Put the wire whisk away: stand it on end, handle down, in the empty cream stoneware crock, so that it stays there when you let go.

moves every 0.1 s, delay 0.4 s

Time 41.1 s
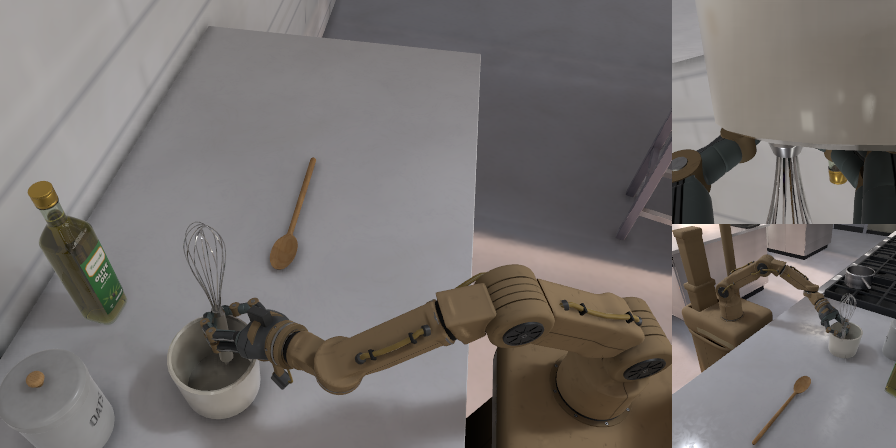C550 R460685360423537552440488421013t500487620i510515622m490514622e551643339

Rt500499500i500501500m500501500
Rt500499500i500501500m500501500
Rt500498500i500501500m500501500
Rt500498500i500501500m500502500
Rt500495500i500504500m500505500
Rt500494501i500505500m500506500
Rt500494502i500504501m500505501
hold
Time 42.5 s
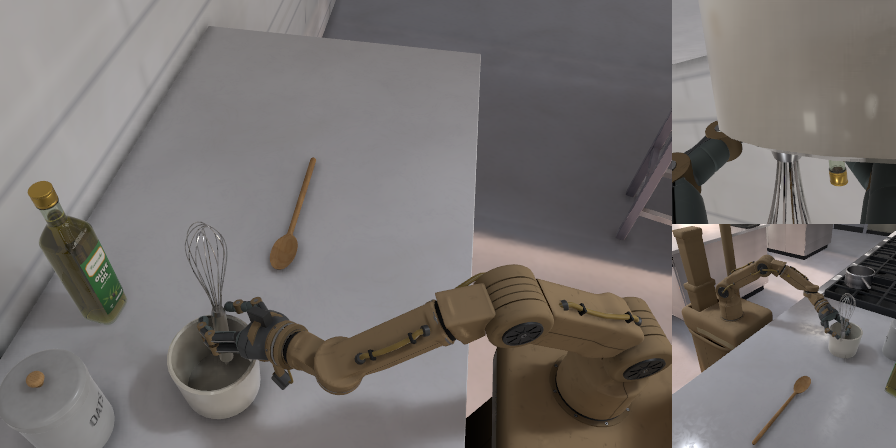C550 R460686360423537552440488421031t500477622i510523623m490523623e551643339

R526476482t500498500i500503500m500503500
R524476484t500493500i500508500m500507500
R520479487t500494500m500506500
R513485491m500505500
R507491496
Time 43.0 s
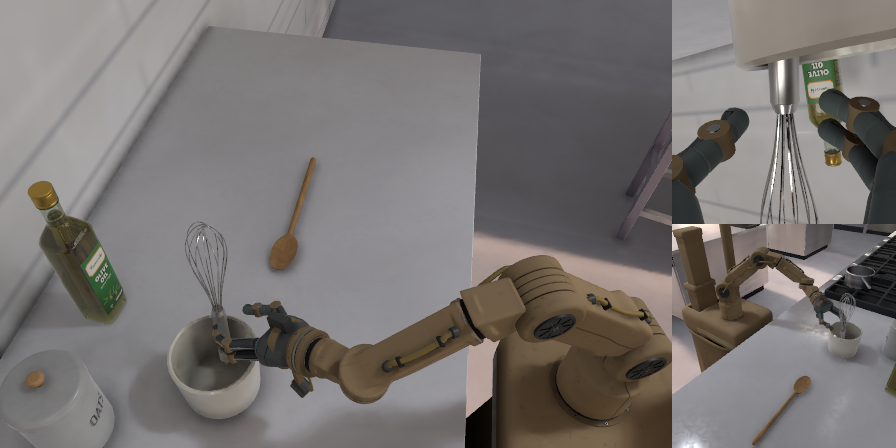C550 R469679354423537552440488421040t500472622i510527623m490527623e558635337

R502496499
hold
R499500501
hold
hold
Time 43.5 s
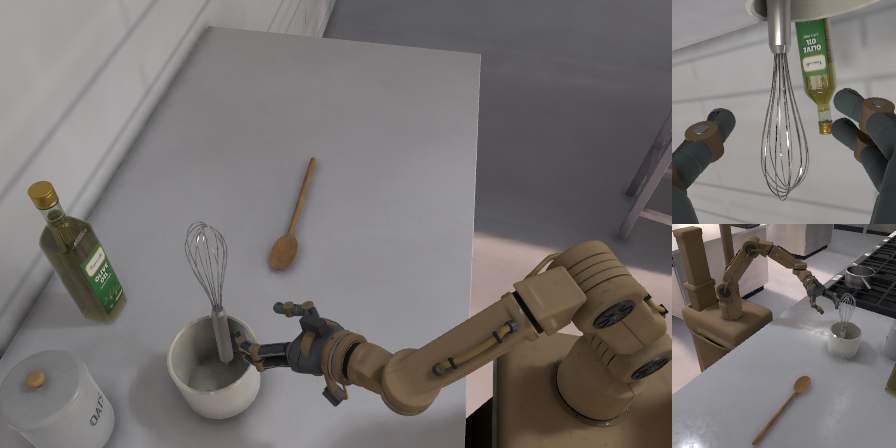C550 R479669347423537552440488421055t500465622i510534623m490534623e568628336

hold
hold
hold
hold
hold
